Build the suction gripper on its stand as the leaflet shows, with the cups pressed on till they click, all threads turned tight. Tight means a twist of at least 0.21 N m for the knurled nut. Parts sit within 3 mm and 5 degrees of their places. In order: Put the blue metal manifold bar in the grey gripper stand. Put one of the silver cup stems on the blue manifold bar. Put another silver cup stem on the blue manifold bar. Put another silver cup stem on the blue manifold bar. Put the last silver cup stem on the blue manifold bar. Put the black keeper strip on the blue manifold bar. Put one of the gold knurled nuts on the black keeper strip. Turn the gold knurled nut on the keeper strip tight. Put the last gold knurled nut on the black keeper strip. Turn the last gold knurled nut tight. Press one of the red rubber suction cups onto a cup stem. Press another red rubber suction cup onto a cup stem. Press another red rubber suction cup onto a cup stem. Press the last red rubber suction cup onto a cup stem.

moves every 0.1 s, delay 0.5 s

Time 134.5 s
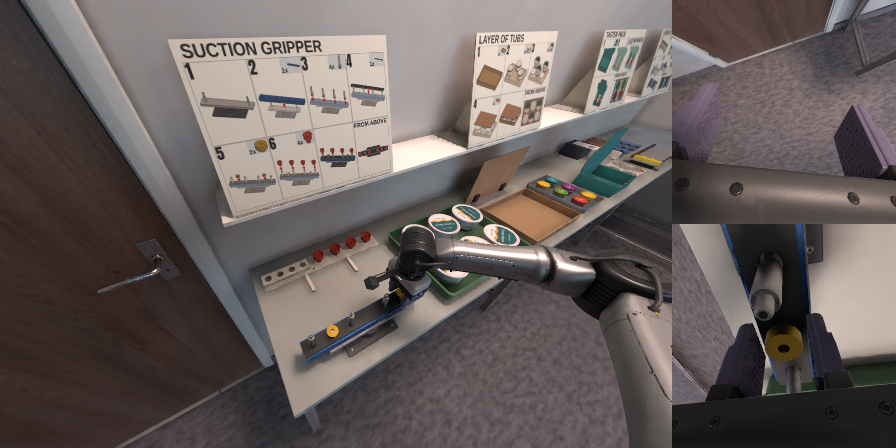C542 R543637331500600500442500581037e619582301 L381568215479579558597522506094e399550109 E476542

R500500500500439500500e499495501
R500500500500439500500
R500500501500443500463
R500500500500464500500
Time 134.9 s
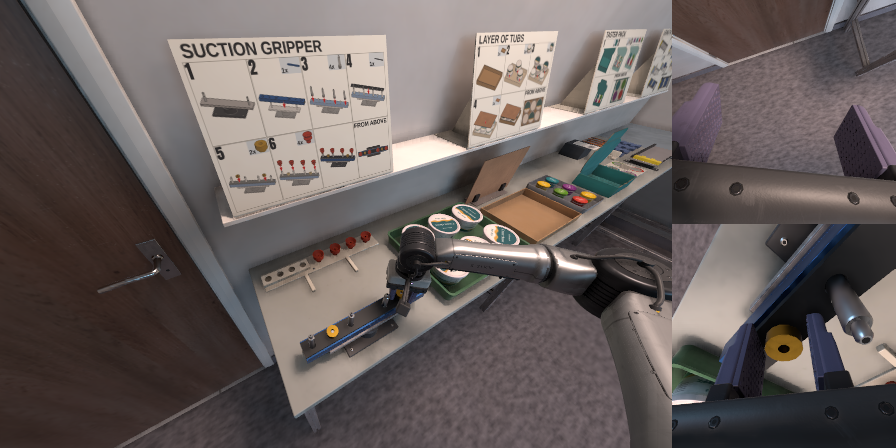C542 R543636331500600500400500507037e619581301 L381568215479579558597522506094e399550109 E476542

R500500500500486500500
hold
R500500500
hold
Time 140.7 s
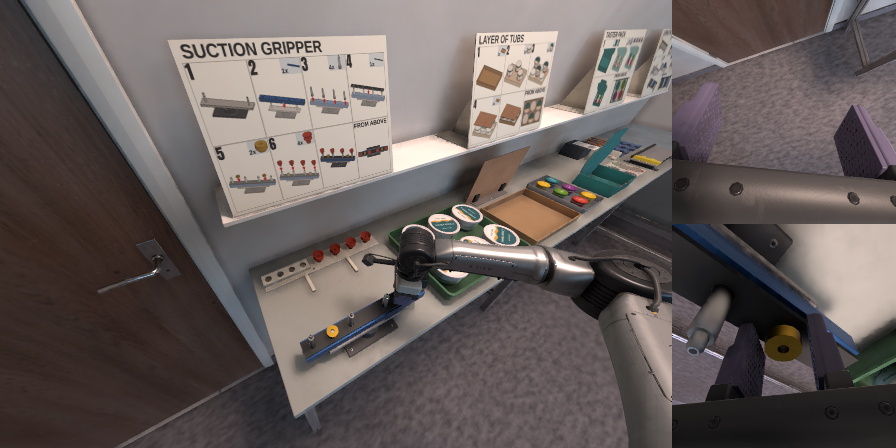C542 R543637331500600500509500600038e619582301 L381568215479579558597522506094e399550109 E476542

R500500500499442500500
R500500500500442500500
R500500500500446500463e499495501
R500500500500466500500
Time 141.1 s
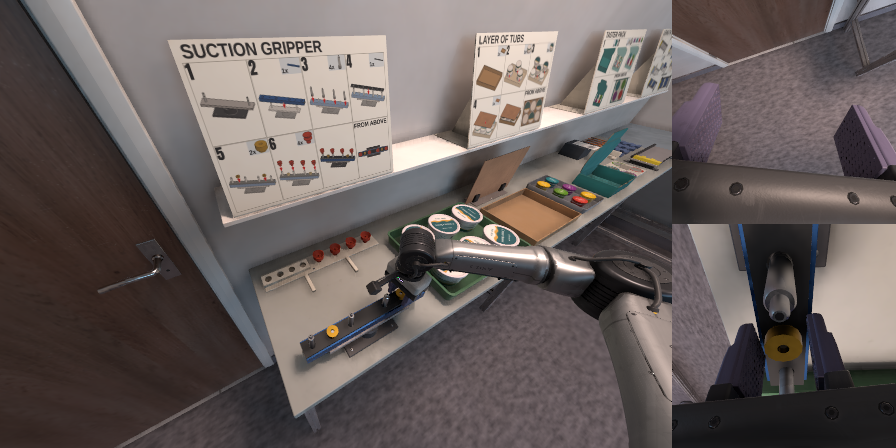C542 R543637331500600500432500574038e619582301 L381568215479579558597522506094e399550109 E476542

R500499501500487500500
R500500500
hold
hold
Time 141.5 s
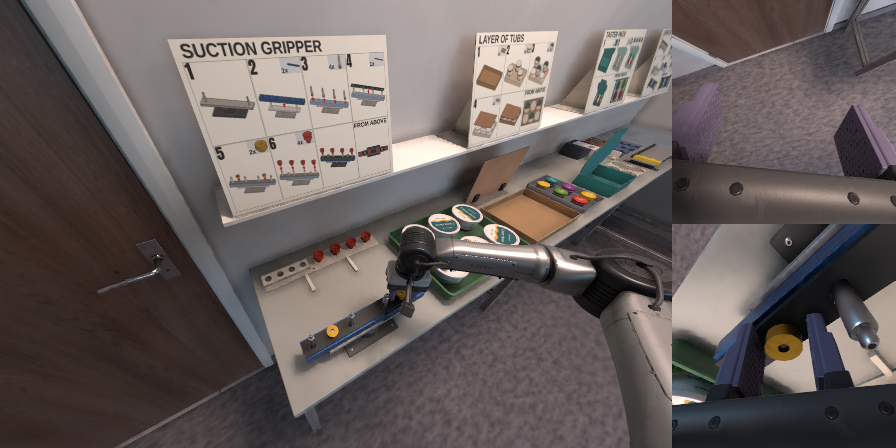C542 R543637331499600500400499498038e619581301 L381568215479579558597522506094e399550109 E476542

hold
hold
R500500500500522500500
R500500500500543500500
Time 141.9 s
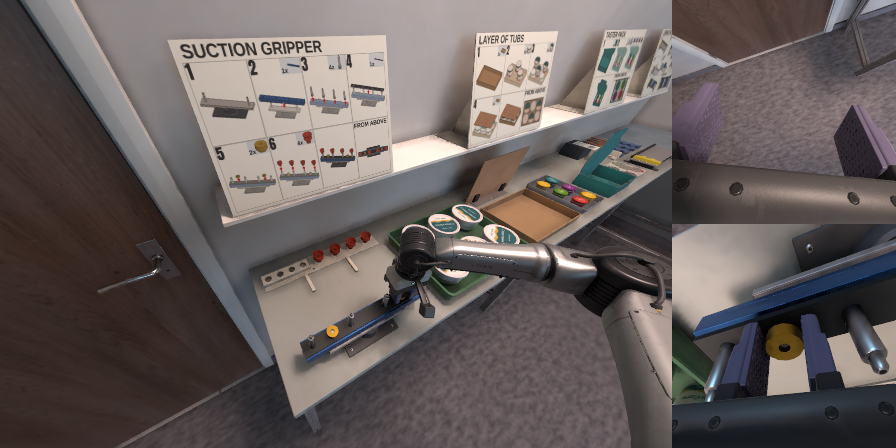C542 R543637331500600500405500468028e619580302 L381568215479579558597522506094e399550109 E476542

R500500500500553500500
R500500500500553500500
R500500500500553500500
R500500500500553500500
R500500500500554500500e498499501
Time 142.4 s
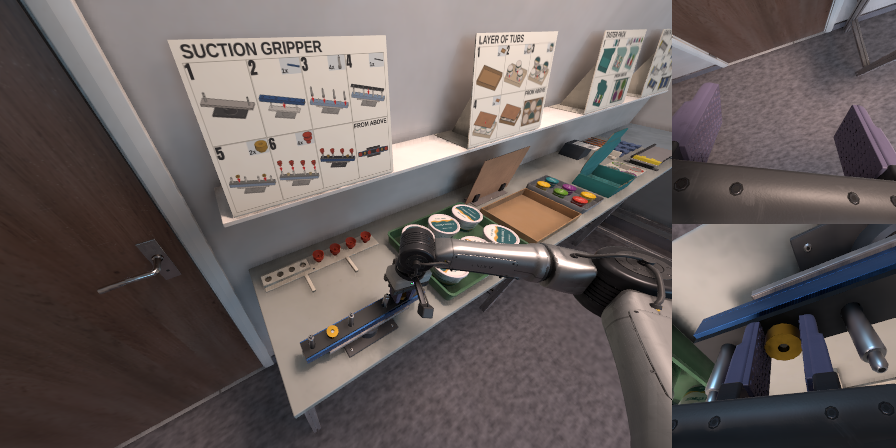C542 R543637331500600500402500479027e619580302 L381568215479579558597522506094e399550109 E476542

R500500500500553500500
R499500500500553500500
R499500500500554500500
R499500500500554500500
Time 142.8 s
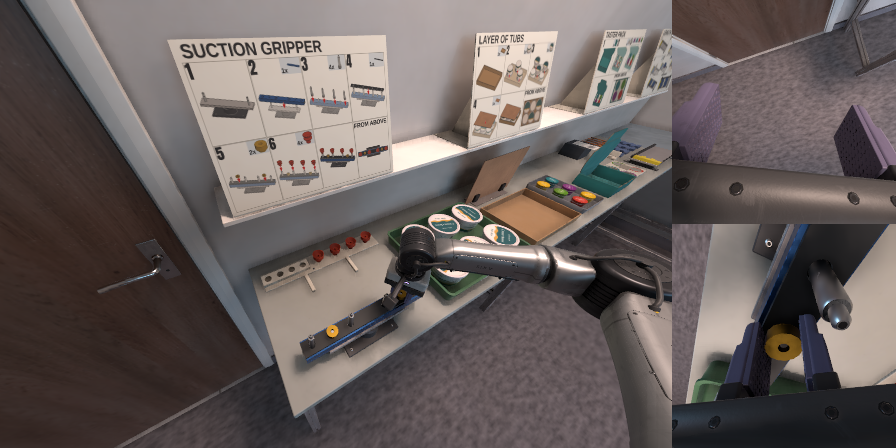C542 R543637331500600500415500553027e619582301 L381568215479579558597522506094e399550109 E476542

R499500500500553500500e500501500
R499500501500553500500
R499500501500551500500
R499500501500539500500
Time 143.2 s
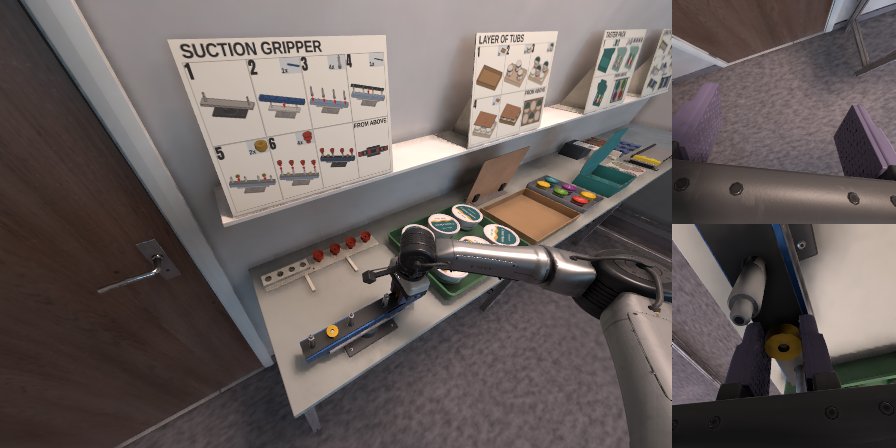C542 R543637331500600500476500597027e619582301 L381568215479579558597522506094e399550109 E476542

R499500501500526501500
R500500501500519501500e500498500
R500500501500518500500
R500500501500518500500
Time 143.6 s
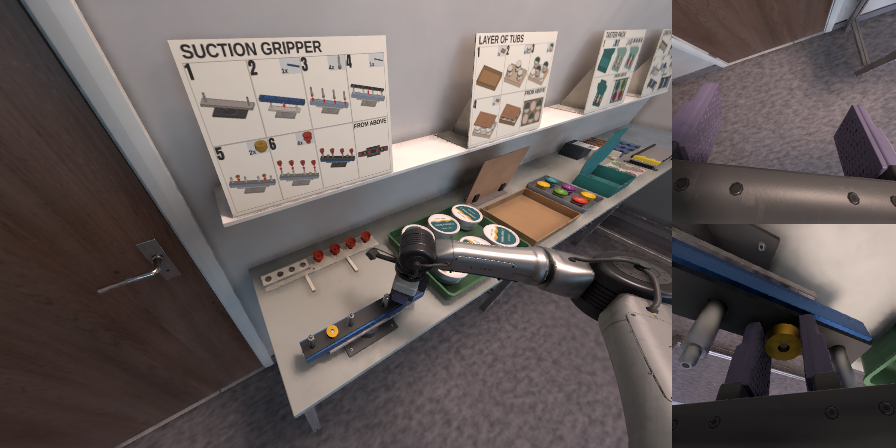C542 R543637331500600500552500586027e619583301 L381568215479579558597522506094e399550109 E476542

R500500501500517500500
R500500501500517500500
R500500501500518500500
R500500501500518500500
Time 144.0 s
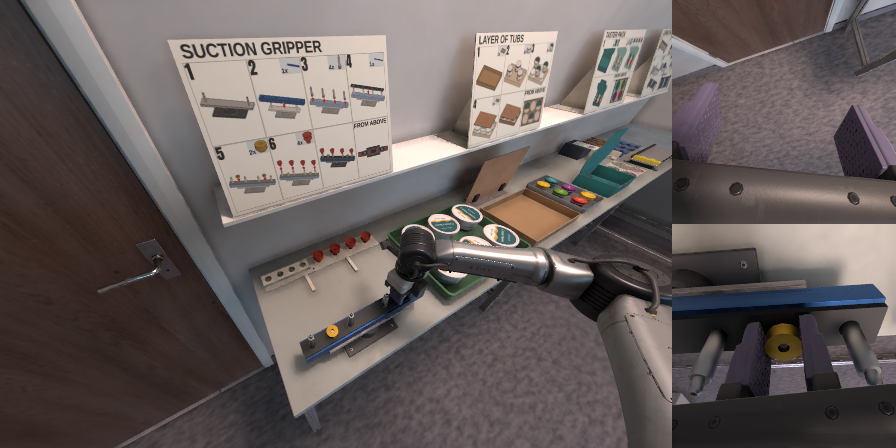C542 R543637331500600500584500555027e619583301 L381568215479579558597522506094e399550109 E476542

R500500500500518500500
R500500500500517500500
R500500500500519500500
R500500500500532500500
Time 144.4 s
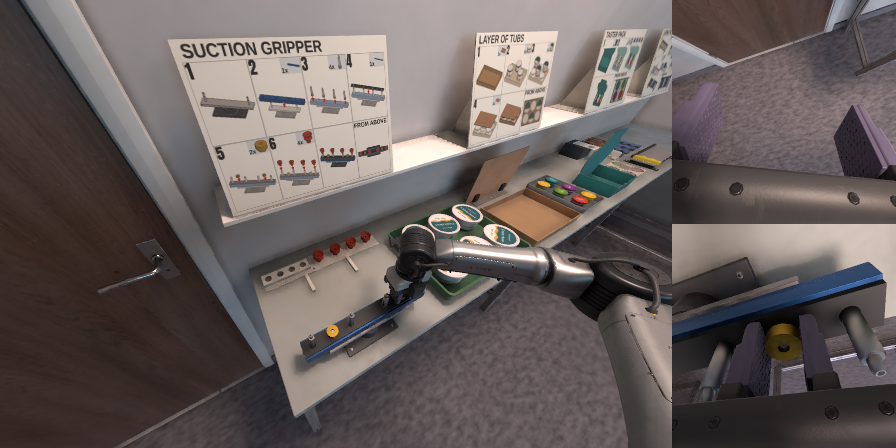C542 R543637331500600500595500532027e619583301 L381568215479579558597522506094e399550109 E476542

R500500500500543500500e500500500
R500500500500493500500
R500500500500474500500
hold
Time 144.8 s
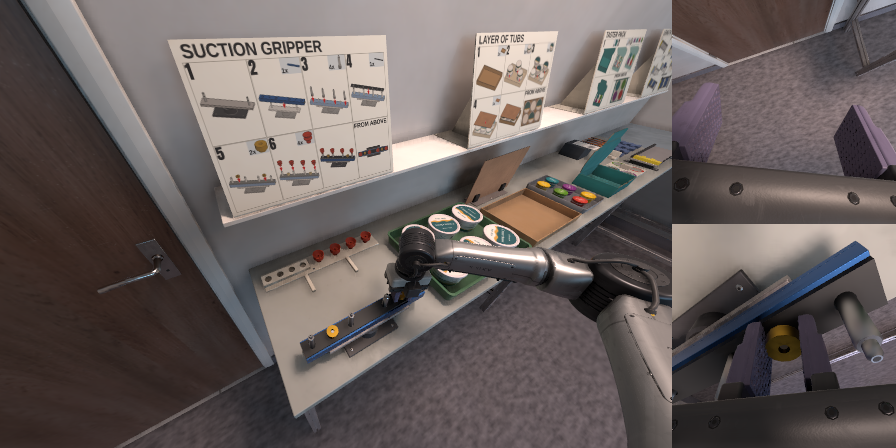C542 R543637331500600500600500506025e619584301 L381568215479579558597522506094e399550109 E476542

hold
hold
R500500500500499500517
hold
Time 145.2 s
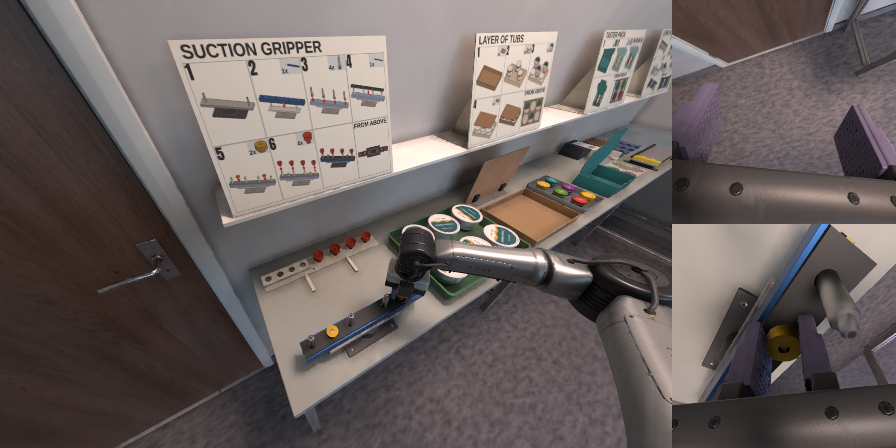C542 R543637331500600500598500479025e619584301 L381568215479579558597522506094e399550109 E476542

hold
R500500500500500500500
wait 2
R500498500
R500487500
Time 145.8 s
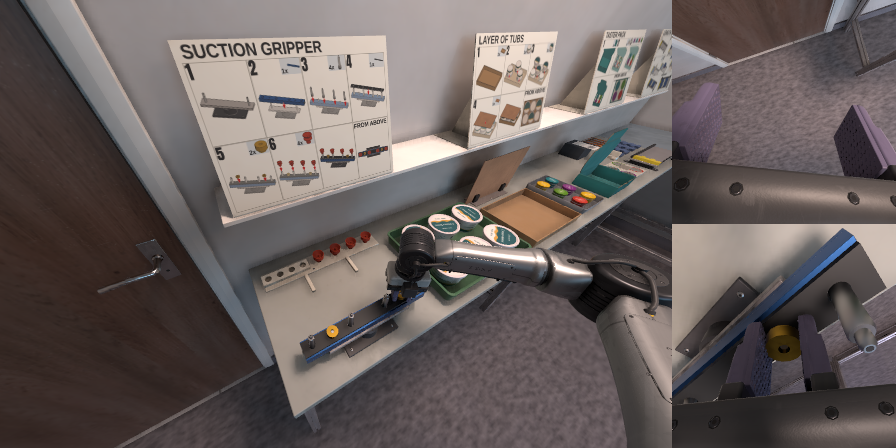C542 R543637331500600500600500492027e619584301 L381568215479579558597522506094e399550109 E476542

R500474500
R499465501
R496463503502499500507
R488477509505497500500
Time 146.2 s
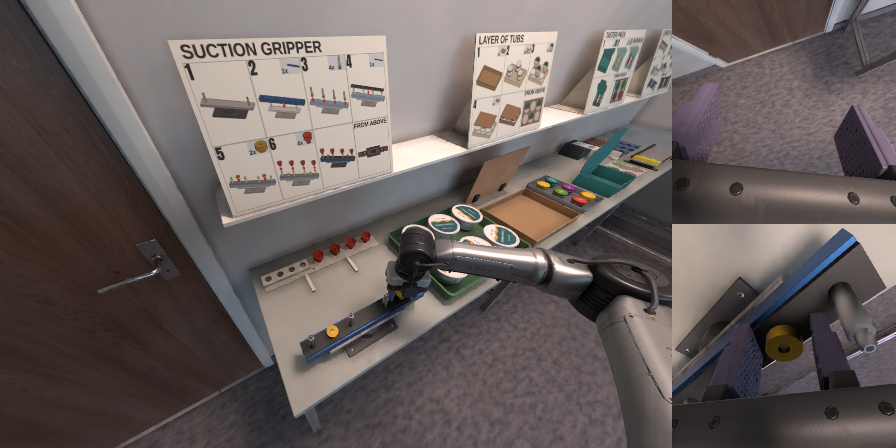C542 R543637331500600500600500492042e619584301 L381568215479579558597522506094e399550109 E476542

R478494516509494500500
R467508524513492500500
R461515528516491500500
R459517530518490501500
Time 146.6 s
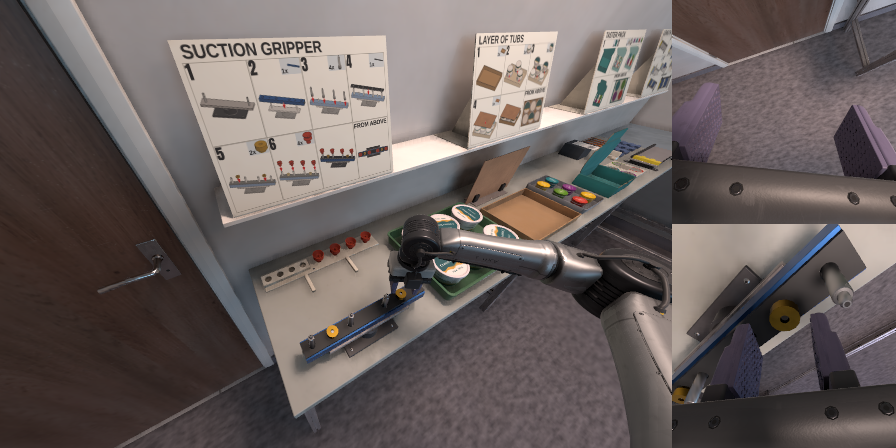C542 R543626331500600500600500492042e619581301 L381568215479579558597522506094e399550109 E476542

R460517529518490501500e469506514
R466514525515491502500e473505511
R472511520512493502500
R474511519511494502500
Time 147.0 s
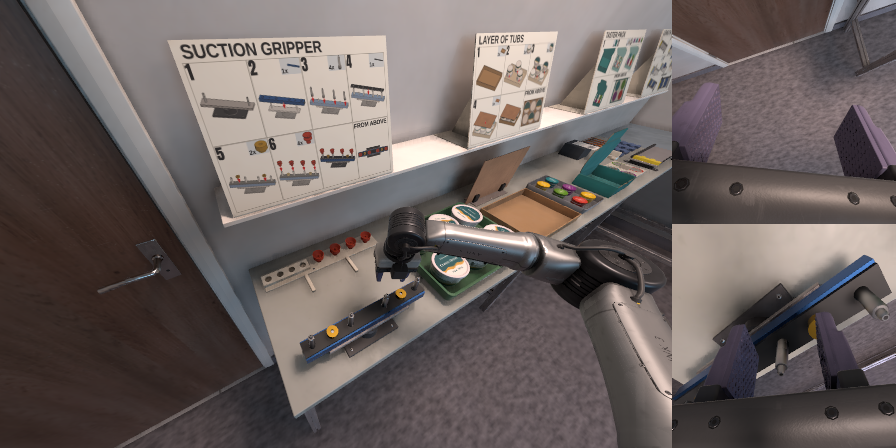C542 R532624339499599515600501501049e612580306 L381568215479579558597522506094e399550109 E476542

R472512520512493502500
R465513524514491504500
R460515528517490505500
R458516529518490505500
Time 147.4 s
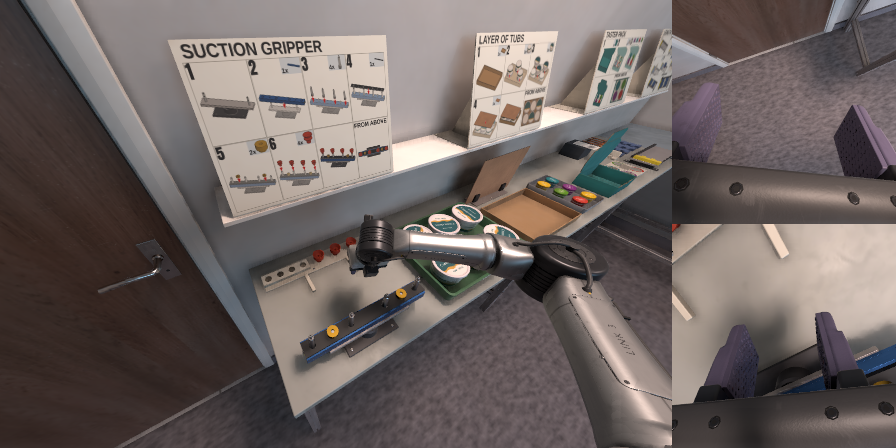C542 R517630350494593537599501515049e600583312 L381568215479579558597522506094e399550109 E476542

R459515528517490505500
R466513523513492505500e475512502
R476509516510494504500
R488504508506496502500
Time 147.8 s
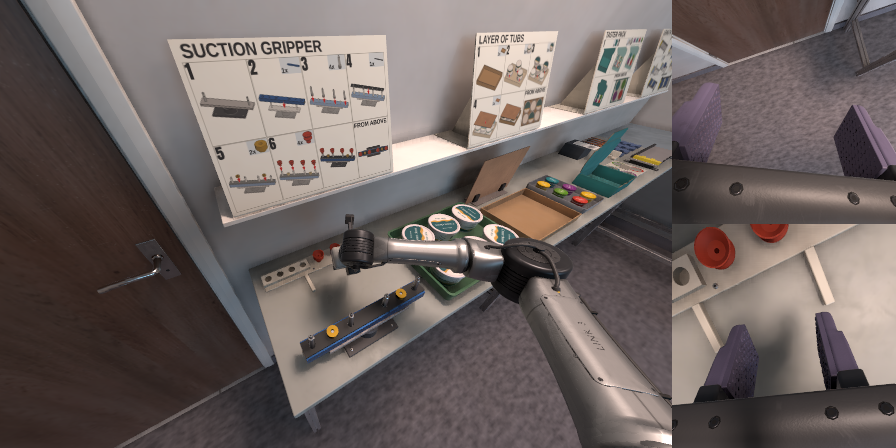C542 R504635359486584552597501526049e591587314 L381568215479579558597522506094e399550109 E476542

hold
hold
hold
R500500501
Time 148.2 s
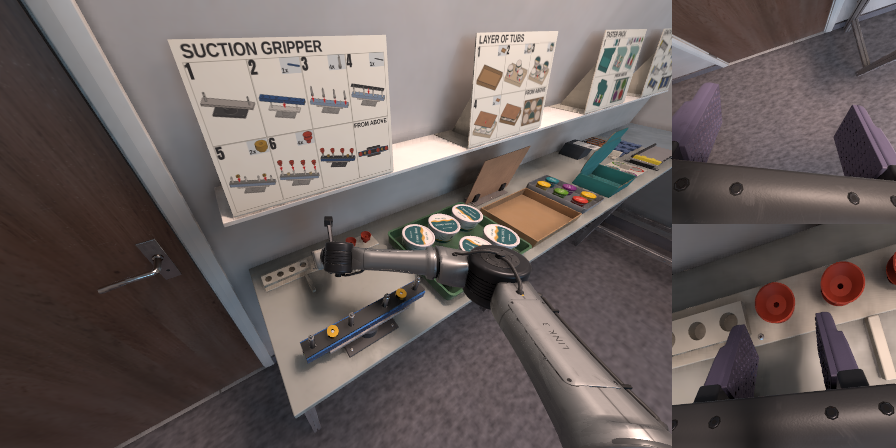C542 R488641370473571566593500538049e579594316 L381568215479579558597522506094e399550109 E476542

hold
R499503503
R497508507500501500500
R495514513
R493519517
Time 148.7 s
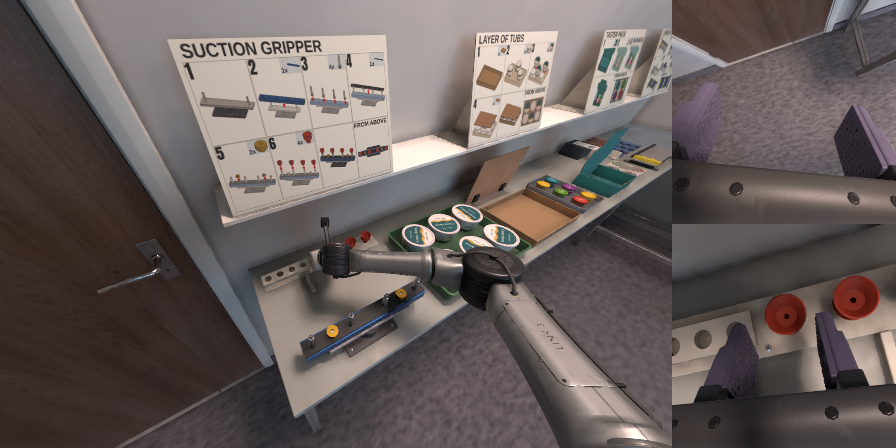C542 R486641371471568567592500540049e576595316 L381568215479579558597522506094e399550109 E476542

R493520517
R494517513
R496511509500500501460
R498507505500500500460
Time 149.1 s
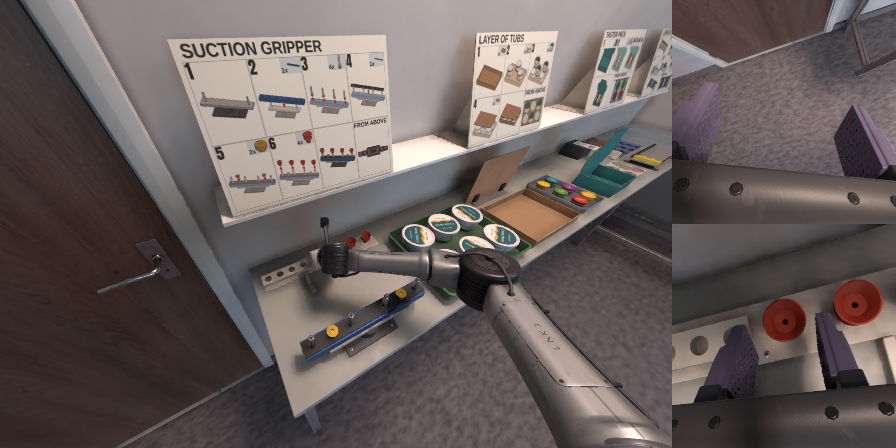C542 R485644373471568568592500539049e575596316 L381568215479579558597522506094e399550109 E476542

R500503503500500500460
R500501501
hold
hold
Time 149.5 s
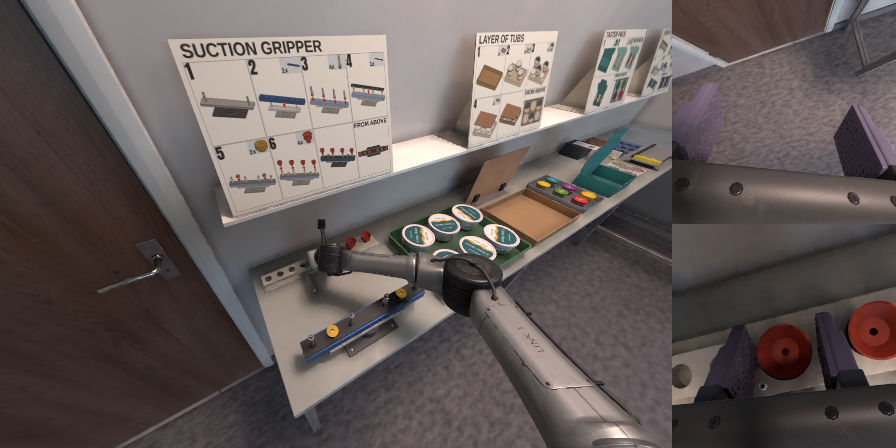C542 R483651380471568568592500539049e569600315 L381568215479579558597522506094e399550109 E476542

hold
hold
R500500500500500500460
hold
hold
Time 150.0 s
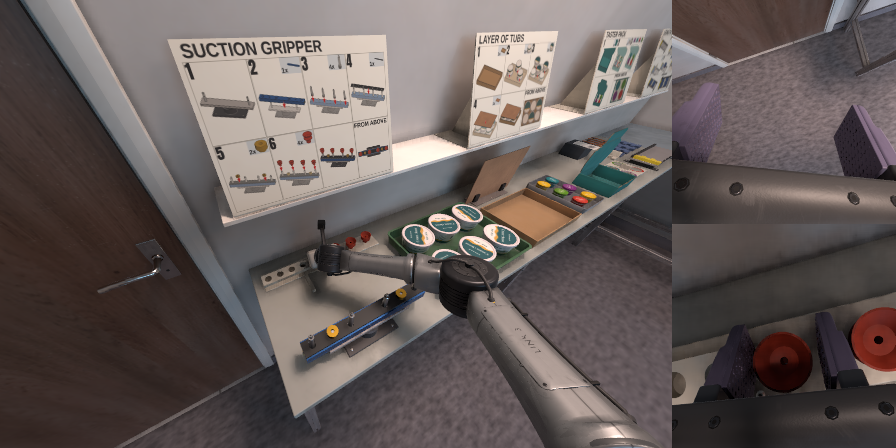C542 R483652381471568567592500539049e567601315 L381568215479579558597522506094e399550109 E476542

hold
hold
hold
hold
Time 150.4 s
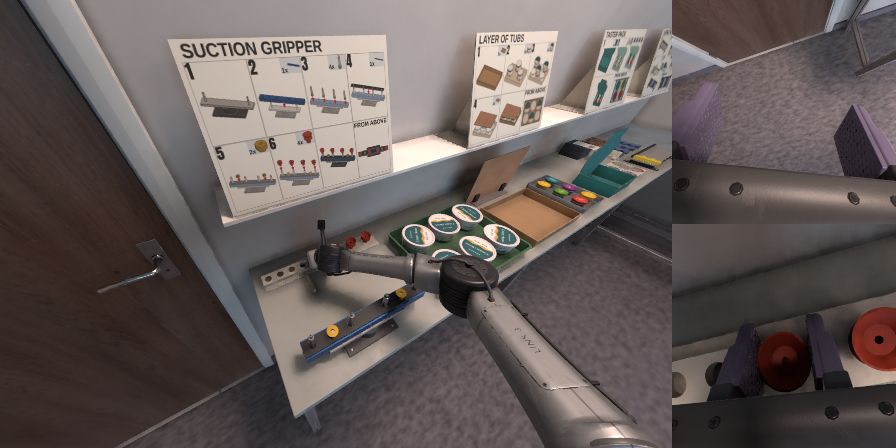C542 R482652381471568567592500539034e567601315 L381568215479579558597522506094e399550109 E476542

hold
hold
hold
hold
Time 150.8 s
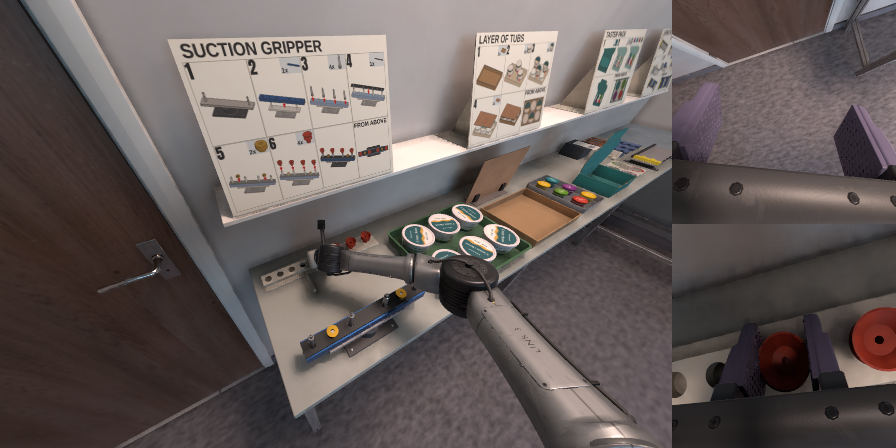C542 R482652381471568567592500539033e567601315 L381568215479579558597522506094e399550109 E476542

R501490500
R501480498
R500476490500499500500
R500479480500498500500e512487503
R499480466500496500500
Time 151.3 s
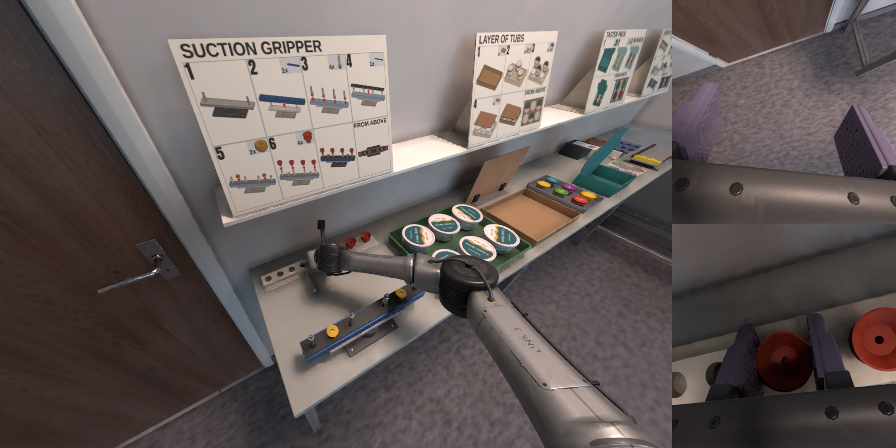C542 R482652381471568567592500539038e567601315 L381568215479579558597522506094e399550109 E476542

R500481456499495500500
R500481451499495500500
R500481450500495500500
R499481452500495500500e513491500
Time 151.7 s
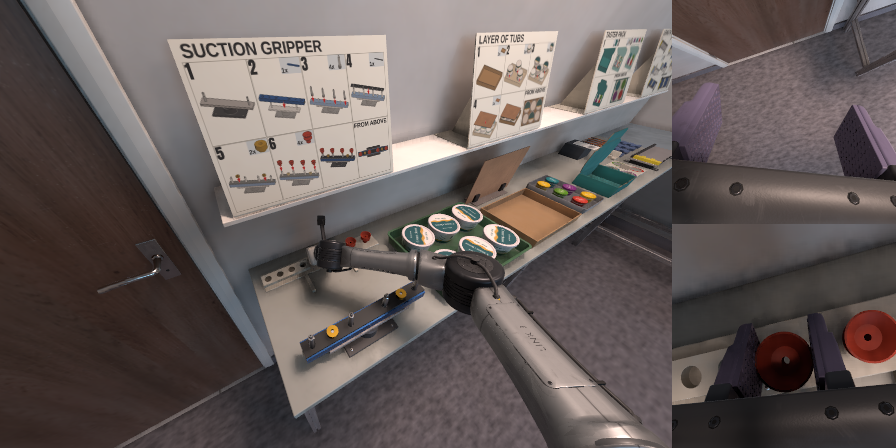C542 R483646379471568567592500540038e570598316 L381568215479579558597522506094e399550109 E476542

R499483455500495500500
R500487464500496500500
R500490471499496500500
R499488470499496500500
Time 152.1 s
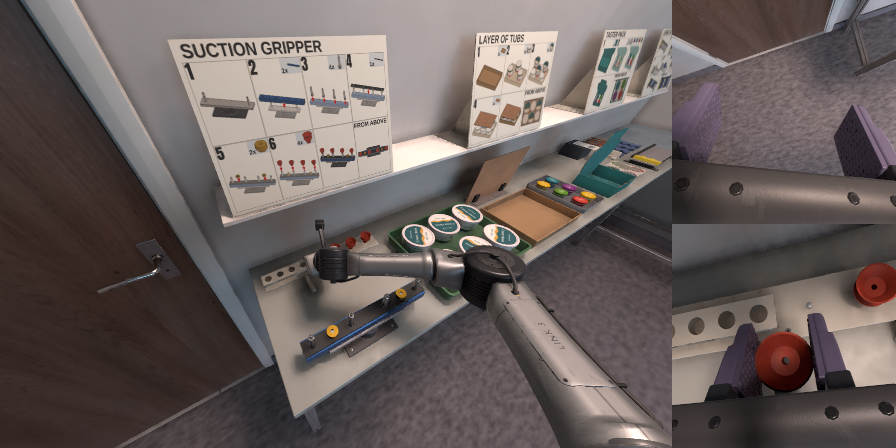C542 R483638362467568565589500545038e577594316 L381568215479579558597522506094e399550109 E476542

R499485464500496500500
R500483457500495500500e498493501
R500482452500495500500e495492502
R500481450500495499500e491493503
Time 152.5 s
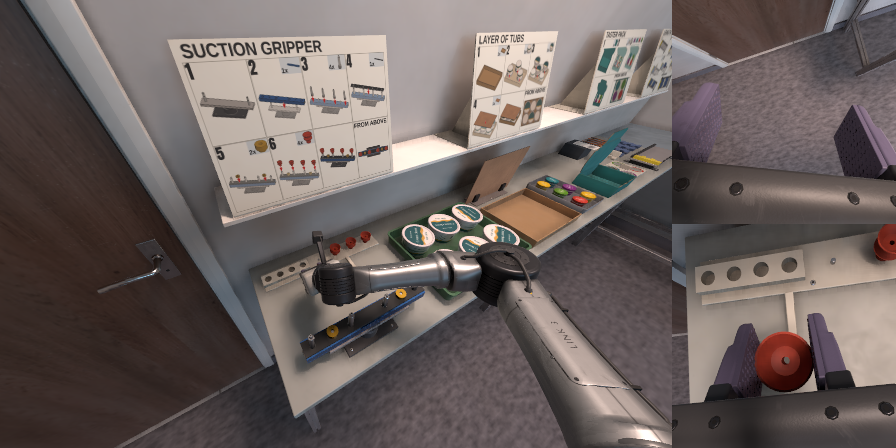C542 R483631344462568563586500551038e582592316 L381568215479579558597522506094e399550109 E476542

R499482451500495500500e487493503
R499486458500495500500
R500493466500496500500
R500504479
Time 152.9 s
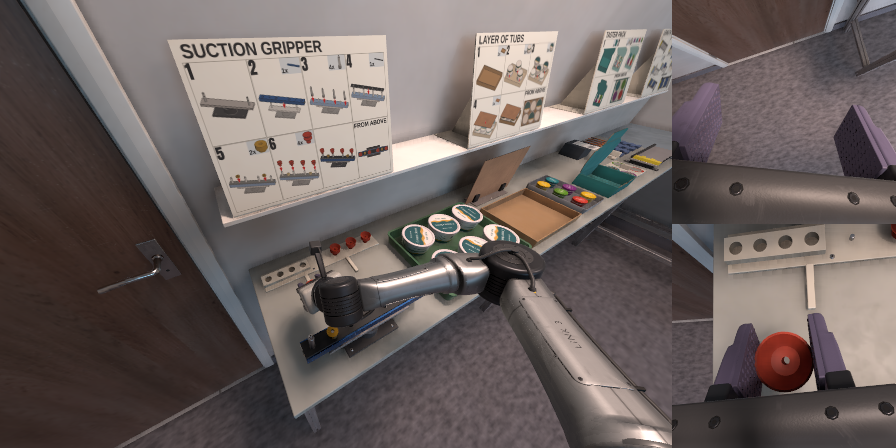C542 R483625329458568560583501556038e582590316 L381568215479579558597522506094e399550109 E476542

R499512489499499500500
R499510496
R500504499
hold
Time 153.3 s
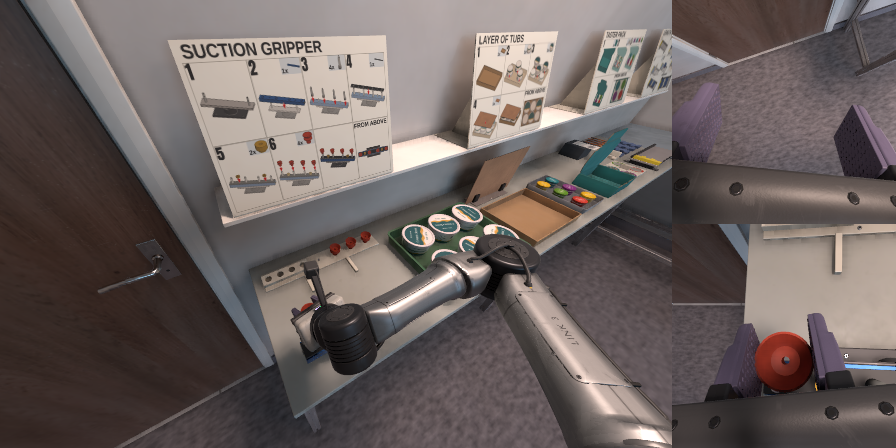C542 R483618309454568558578500562038e578587317 L381568215479579558597522506094e399550109 E476542

hold
hold
R501501501
R501502501
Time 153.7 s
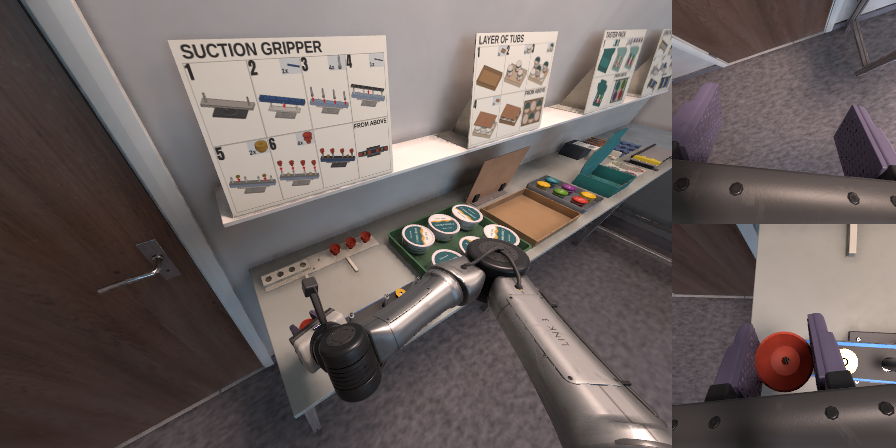C542 R483620303453568556577501564038e576590317 L381568215479579558597522506094e399550109 E476542

R501504501
R500505500
R500506500
R500506500
R500506500
R500505500
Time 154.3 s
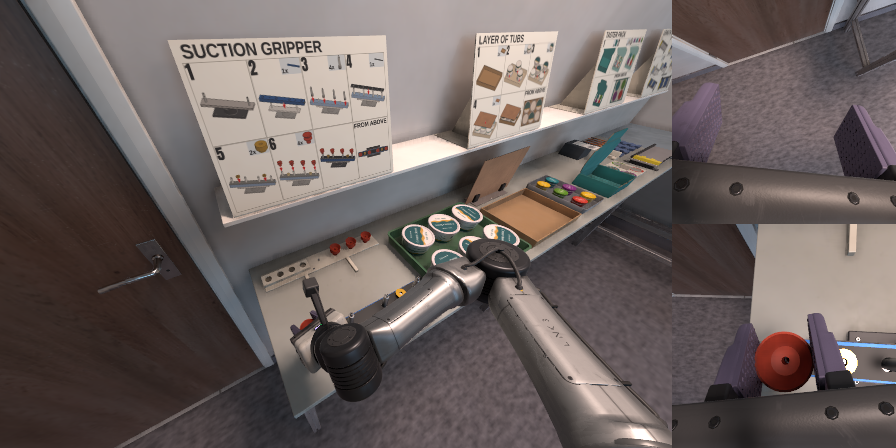C542 R483621303453568556577501564038e576591317 L381568215479579558597522506094e399550109 E476542

R500507500
R500509500
R501512499
R500500499
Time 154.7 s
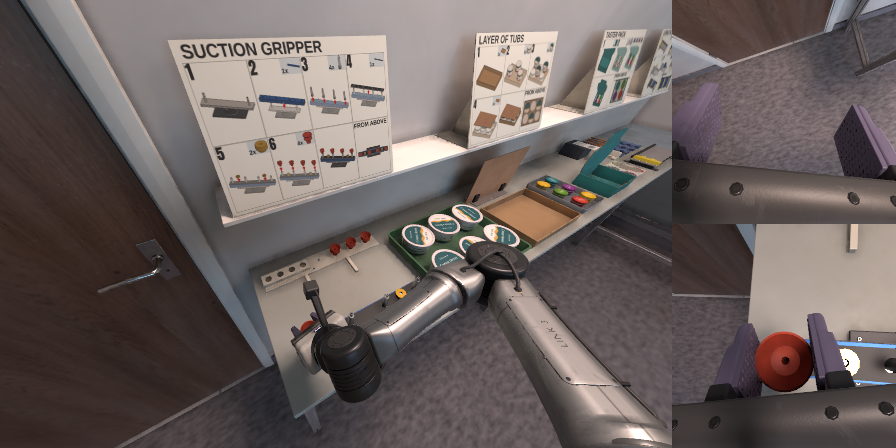C542 R483623303453568556577501564038e577592316 L381568215479579558597522506094e399550109 E476542

hold
hold
R500499500
hold
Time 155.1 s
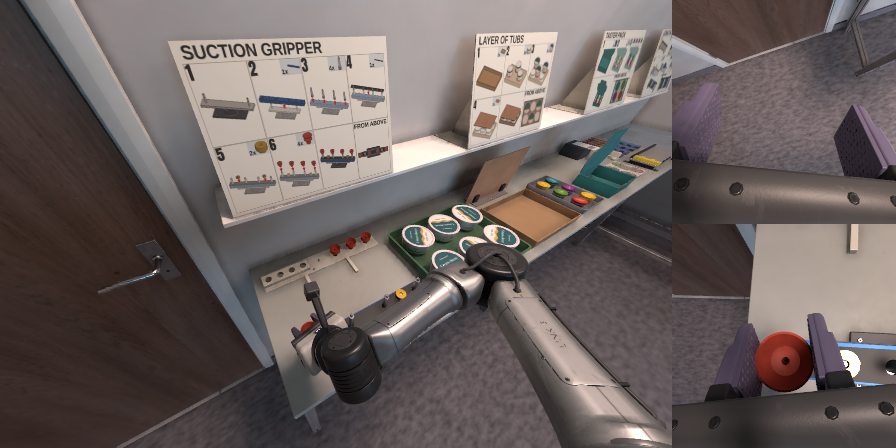C542 R483624303452567556577501564039e577593316 L381569215479579558597522506094e399550108 E476542

hold
R500498500
R500497500
hold
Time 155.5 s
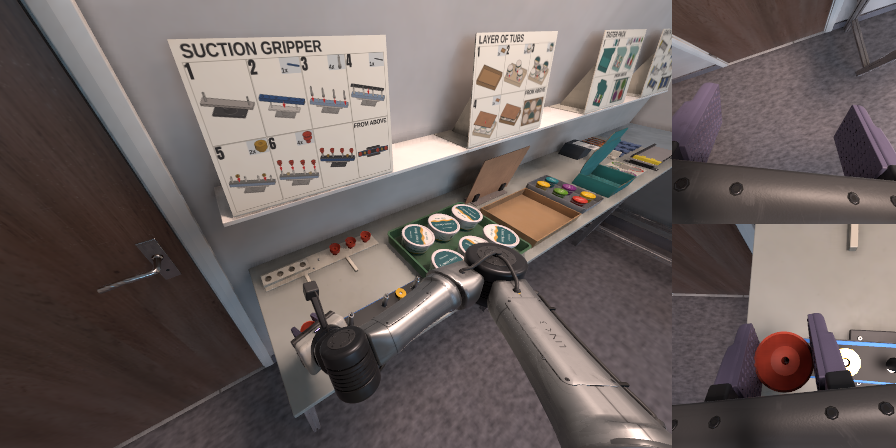C542 R483624303453568556577500564038e576593316 L381568215479579558597522506094e399550109 E476542

hold
hold
R500500501
hold
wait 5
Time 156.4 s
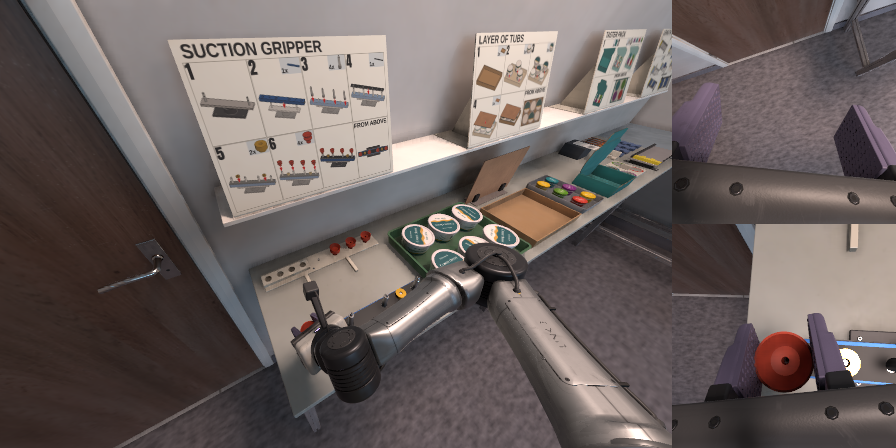C542 R483624303453568556577500564038e577593316 L381568215479579558597522506094e399550109 E476542

hold
R500500500500500500514
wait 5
R500497500
R500486500
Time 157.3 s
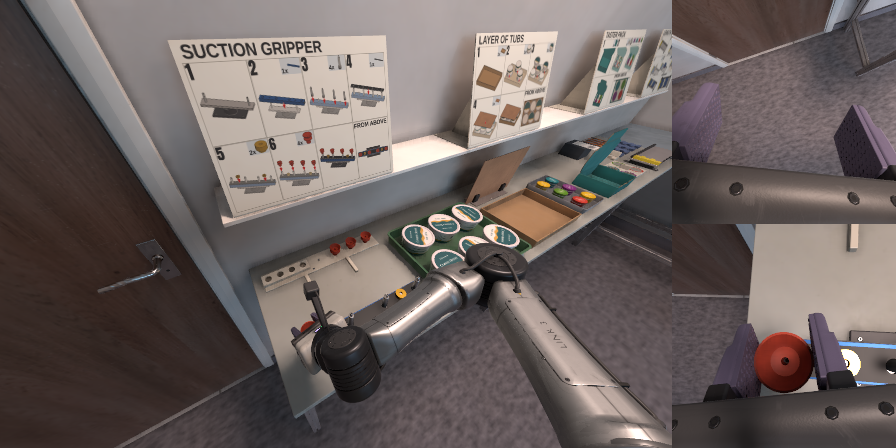C542 R483624303453568556577501564044e577593316 L381568215479579558597522506094e399550109 E476542

R501475500
R501469503
R502473509
R505486520500502500500e512486500
R507501531500504500500
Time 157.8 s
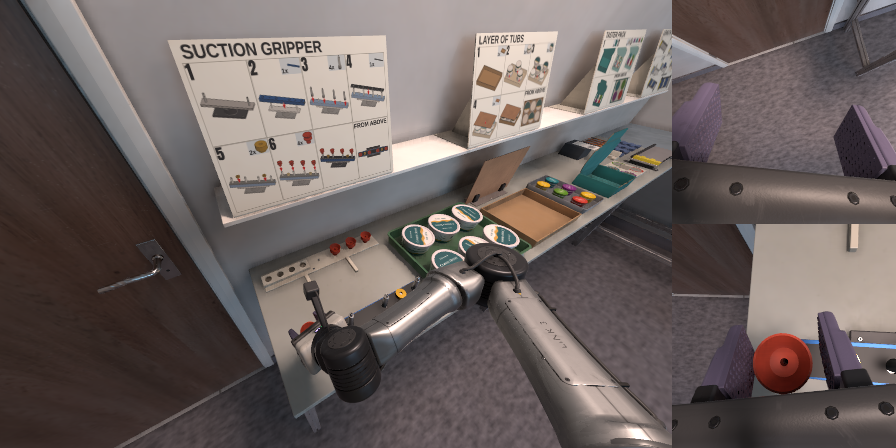C542 R483623303453568556577501564052e577593316 L381568215479579558597522506094e399550109 E476542

R510513540500504499500
R511519546500504499500
R512521548500505500500
R512520548500505500500e518505495
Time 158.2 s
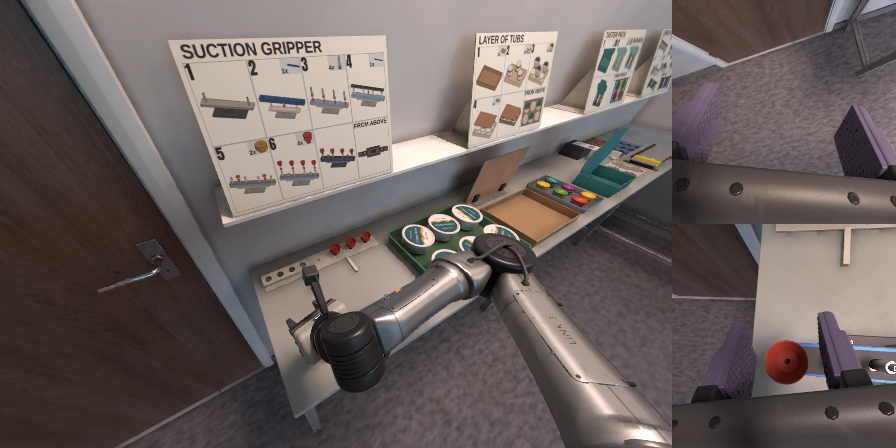C542 R483612305453568556577501564052e577586317 L381568215479579558597522506094e399550109 E476542

R511519544500505500500e512503496
R509516538501504500500
R507513530501503500500
R506512526500503500500
